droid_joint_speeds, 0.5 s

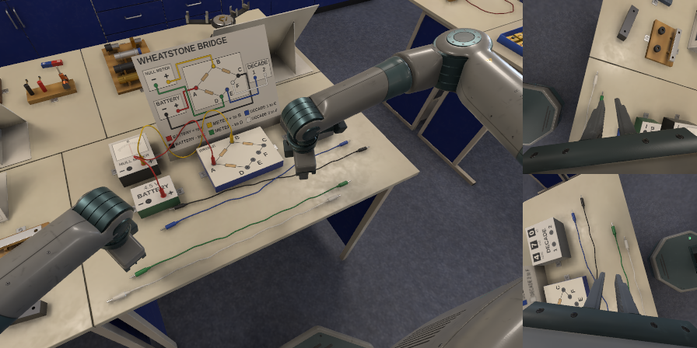R joints 87 23 -103 107 75 -90 21, 570 -108 133, 13 -23 -96, -90 39 -21, 24. L joints 84 63 -101 119 64 -80 -7, 547 397 127, 19 17 -97, 90 37 25, 24. Torso joints 832. Base. Camera 171 249 828, 51 -29 -81, -46 -89 3

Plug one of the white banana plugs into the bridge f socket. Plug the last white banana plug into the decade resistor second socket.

[0.03, -0.08, -0.21, 0.03, 0.14, -0.27, -0.24, 0.81, 0.04, -0.20, -0.19, -0.02, -0.08, -0.43, -0.17, 0.81, 0.000, 0.000, 0.000, 0.000]
